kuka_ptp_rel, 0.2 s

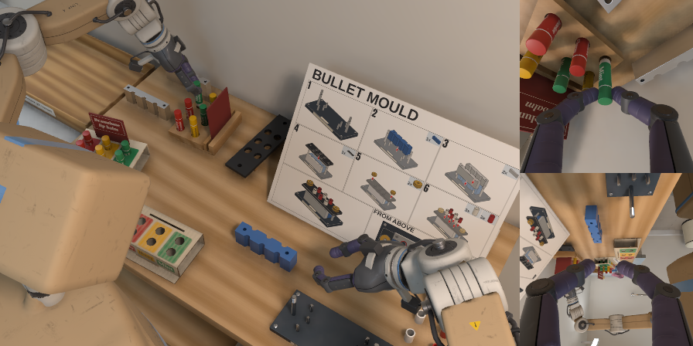R joints 124 51 -119 110 -32 40 -13, 381 -140 174, -6 74 -68, -100 -7 0, 24, tips 0 -21 146, 0 20 147. L joints 109 44 -110 60 -65 20 -9, 569 400 88, 36 -21 -91, 51 86 0, 11, tips 0 13 146, 0 -15 146. Torso joints 468. Base. Camera -34 -427 1009, 44 46 -77, 70 -71 -3

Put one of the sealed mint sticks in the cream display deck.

L: PTP_REL {A1 4.22, A2 -0.34, A3 0.26, A4 0.57, A5 -4.19, A6 1.51, A7 -0.85}
L: GRIP(0.0)
